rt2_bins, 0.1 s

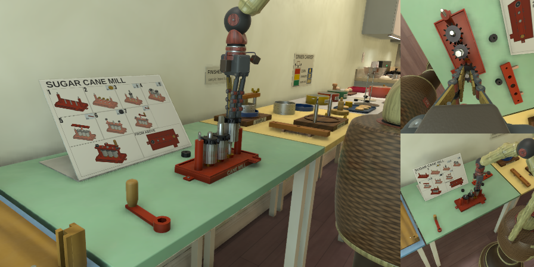R 511 167 174, 0 0 -100, 97 -26 0, 15. Base. Camera -101 991 355, 65 -72 -25, -73 -68 3

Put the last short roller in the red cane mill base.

0 128 129 127 128 128 128 242 128 128 128
